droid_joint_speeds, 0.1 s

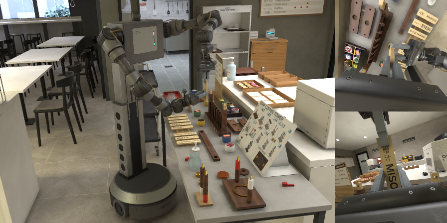R joints 41 -2 -114 50 61 17 -112, 515 163 261, 45 83 33, 88 -47 0, 35. L joints 104 20 -117 102 -66 9 -38, 518 168 338, 0 1 -100, -48 -88 -1, 8. Torso joints 930. Base. Camera 1722 -1397 855, -66 66 -35, 71 70 -3

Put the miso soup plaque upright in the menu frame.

[0.00, 0.00, -0.01, 0.02, 0.00, -0.01, -0.01, 0.57, 0.00, 0.01, 0.00, 0.02, 0.00, -0.01, 0.01, 1.00, 0.000, 0.000, 0.000, 0.00]
